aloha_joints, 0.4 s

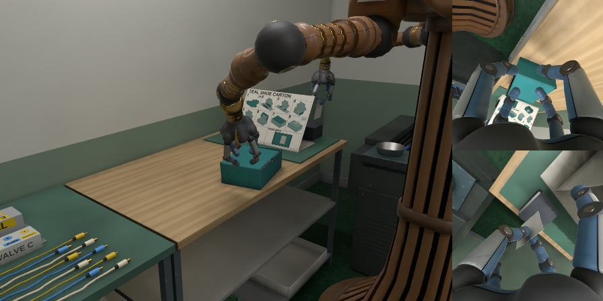R joints 63 86 -99 98 84 -79 27, 693 -416 212, 5 1 -100, 99 15 5, 0, tips 0 -5 177, 116 0 176, 0 9 178, -120 0 176. L joints 98 91 -116 127 94 -51 -68, 445 419 170, 13 -38 -92, 3 93 -38, 59, tips 0 40 179, 39 0 179, 0 -39 179, -39 0 179. Torso joints 460. Base. Camera -473 1322 642, 71 -63 -33, -67 -75 -1
[1.708, 1.593, -2.019, 2.212, 1.635, -0.897, -1.191, 0.30, 0.000, 0.040, 0.179, 0.039, 0.000, 0.179, 0.000, -0.039, 0.179, -0.039, 0.000, 0.179, 1.103, 1.504, -1.729, 1.704, 1.461, -1.377, 0.464, 0.00, 0.000, -0.005, 0.177, 0.116, 0.000, 0.176, 0.000, 0.009, 0.178, -0.120, 0.000, 0.176, 0.460, 0.000, 0.000, 0.000]

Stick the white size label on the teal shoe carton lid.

[1.705, 1.589, -2.024, 2.207, 1.630, -0.895, -1.190, 0.30, 0.000, 0.039, 0.179, 0.039, 0.000, 0.179, 0.000, -0.039, 0.179, -0.039, 0.000, 0.179, 1.367, 1.478, -1.748, 2.060, 1.276, -1.262, 0.585, 0.00, 0.000, 0.005, 0.170, 0.115, 0.000, 0.177, 0.000, -0.010, 0.166, -0.117, 0.000, 0.176, 0.463, 0.000, 0.000, 0.000]
